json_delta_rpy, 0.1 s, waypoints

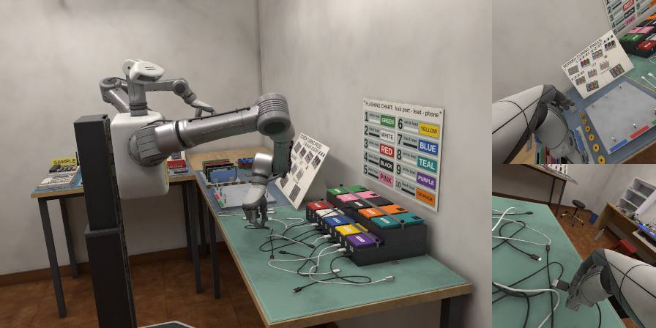R 441 -198 56, 17 -4 -98, -79 -61 -11, 0, tips 19 45 123, 20 59 124, 7 47 71, -11 44 63. L 357 450 332, 0 0 -100, -100 0 0, 104, tips 9 10 133, 25 -112 135, 6 -113 135, -11 -113 131. Base. Camera 87 -1536 633, 22 95 -24, 97 -24 -5

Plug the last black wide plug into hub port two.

{"right": {"position": {"x": 73.7, "y": 36.7, "z": -3.7}, "rotation": {"roll": 0.0, "pitch": -0.3, "yaw": 29.3}, "thumb": {"thumb_x": 0.9, "thumb_y": 8.6, "thumb_z": -3.9}, "index": {"index_x": 1.0, "index_y": -7.9, "index_z": -4.2}, "middle": {"middle_x": 0.0, "middle_y": 0.0, "middle_z": -3.0}, "ring": {"ring_x": 0.0, "ring_y": 0.2, "ring_z": -1.6}}, "left": {"position": {"x": -0.3, "y": -0.8, "z": 0.3}, "rotation": {"roll": 0.0, "pitch": -0.1, "yaw": 0.0}}, "base": {"forward": -0.3, "left": 0.0, "turn_left": 0.0}}
